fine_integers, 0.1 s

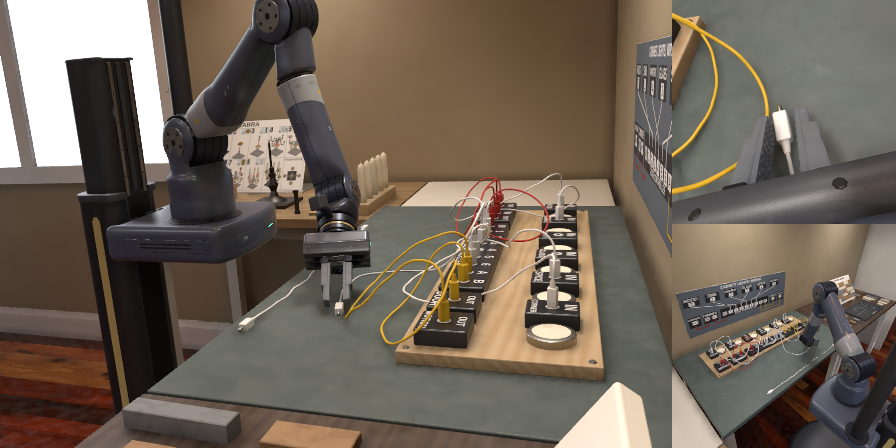R 470 -290 843, 22 -78 -59, -96 -27 0, 21. Base. Camera 815 -1194 1187, -34 91 -22, 94 33 -7
47047,-29029,84301,19150,-14470,9665,2084,0,0,0

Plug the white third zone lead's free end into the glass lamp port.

47108,-29211,84002,19151,-14460,9688,2084,3,2,-1
